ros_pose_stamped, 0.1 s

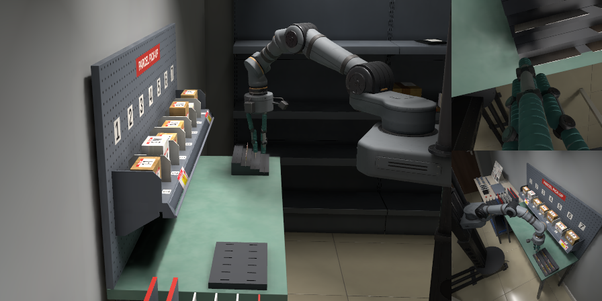R 605 -305 99, -5 -1 -100, 78 -63 -3, 22. Camera -175 1602 706, 42 -86 -29, -90 -43 -1
pose: {position: {x: 0.6055, y: -0.3046, z: 0.0992}, orientation: {x: -0.902, y: -0.432, z: 0.025, w: 0.006}}
gripper: {position: 0.0217}

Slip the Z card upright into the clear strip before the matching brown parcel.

pose: {position: {x: 0.6071, y: -0.3449, z: 0.0872}, orientation: {x: -0.900, y: -0.436, z: 0.000, w: -0.002}}
